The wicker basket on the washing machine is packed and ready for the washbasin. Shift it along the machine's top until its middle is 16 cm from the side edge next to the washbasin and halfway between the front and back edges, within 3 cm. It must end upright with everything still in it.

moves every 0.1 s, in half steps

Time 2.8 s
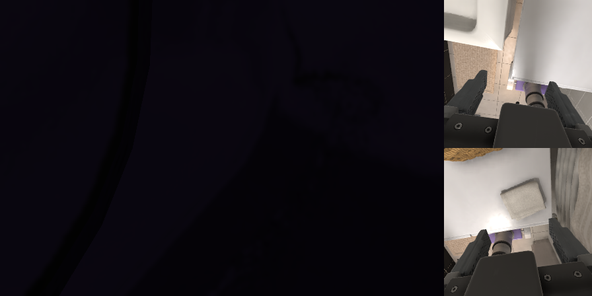C545 R548588368500600500571500571094e604499329 L461574291500600500571500571094e509500236

R500500500500500500460
R496502502500490500460 L483500483
R488504506500474500460 L458500456
R478508509500464500460 L456500454
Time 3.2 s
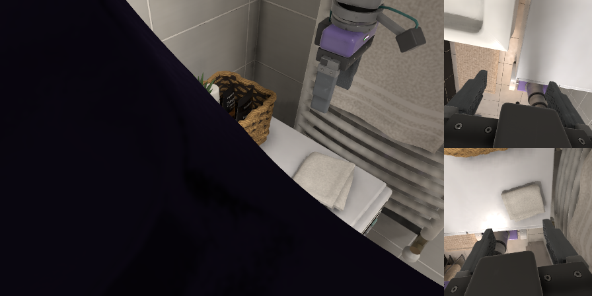C545 R546588369500600500561500579069e603500330 L455574286500600500570500571094e508501234

R467510513500460500468 L477500477
R465514515500460500500
R463514517500460500500
R463514517500462500500
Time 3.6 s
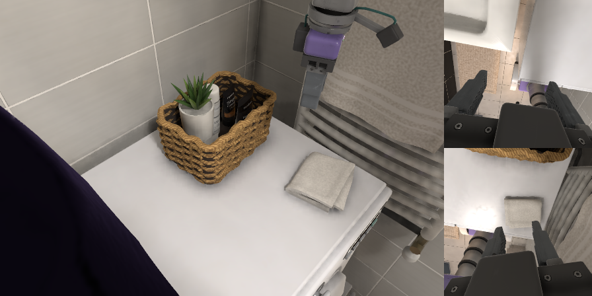C545 R539591373500600500535500594044e598505334 L454574284500600500571500571094e507501233

R463514515500462500500
R463514515500460500500
R465516517500460500500
R463516517502462502500 L500500500
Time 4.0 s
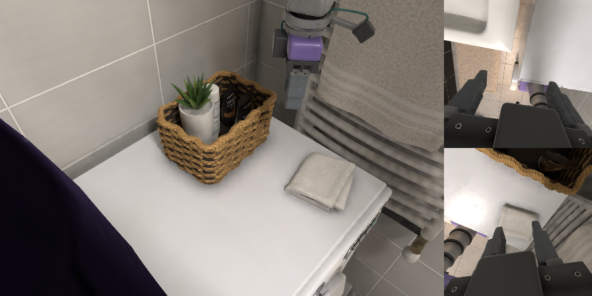C545 R531594376500600500506500600044e592512338 L454574284500600500571500571094e507501233

R463516515502462502500
R463516513500460500500
R465518515500460500500
R465520515500462500500
